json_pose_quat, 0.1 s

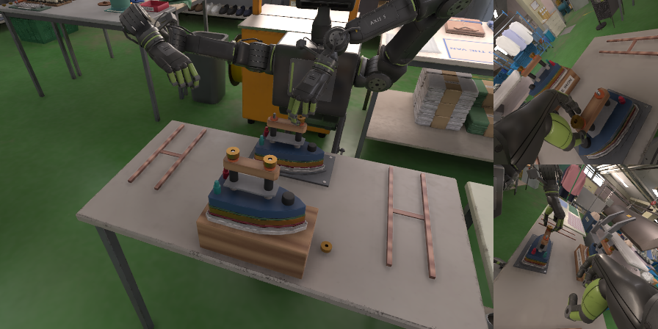R 437 -302 253, -3 20 -98, 33 93 18, 20, tips 16 22 106, 17 71 107, 6 44 74, -10 41 66, -22 39 59. L 356 18 181, -1 1 -100, -91 42 1, 32, tips 15 -23 124, 24 -71 125, 6 -70 125, -10 -40 66, -21 -39 60. Base. Camera 1165 142 667, -72 -26 -64, -34 94 0
{"right": {"position": [0.437, -0.302, 0.253], "rotation": [0.032, -0.163, -0.981, -0.096], "gripper": 0.020, "thumb": [0.016, 0.022, 0.106], "index": [0.017, 0.071, 0.107], "middle": [0.006, 0.044, 0.074], "ring": [-0.010, 0.041, 0.066], "little": [-0.022, 0.039, 0.059]}, "left": {"position": [0.356, 0.018, 0.181], "rotation": [0.003, 0.539, -0.842, -0.007], "gripper": 0.032, "thumb": [0.015, -0.023, 0.124], "index": [0.024, -0.071, 0.125], "middle": [0.006, -0.070, 0.125], "ring": [-0.010, -0.040, 0.066], "little": [-0.021, -0.039, 0.060]}, "base": [0.000, 0.000, 0.000]}

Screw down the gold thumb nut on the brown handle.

{"right": {"rotation": [0.032, -0.163, -0.982, -0.095], "gripper": 0.021, "index": [0.016, 0.071, 0.107], "middle": [0.006, 0.044, 0.073], "little": [-0.021, 0.039, 0.059]}, "left": {"position": [0.358, 0.018, 0.181], "rotation": [0.001, 0.713, -0.701, -0.003], "index": [0.024, -0.070, 0.125], "middle": [0.006, -0.071, 0.125]}}
